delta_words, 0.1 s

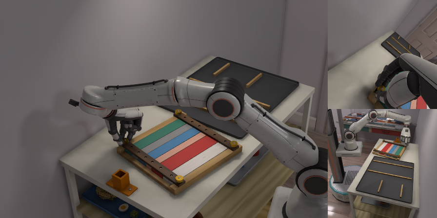R -193 1073 1430, 2 100 4, 53 -4 85, 12, tips 20 50 176, 34 77 176, 9 89 179, -14 61 79, -31 59 72. Base. Camera 1132, -2 55 83, 100 4 0

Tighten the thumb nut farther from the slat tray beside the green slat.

R right 0 tipaway 0 open 2t500499500i500502500m500501500r499500500l501500500 B500500500
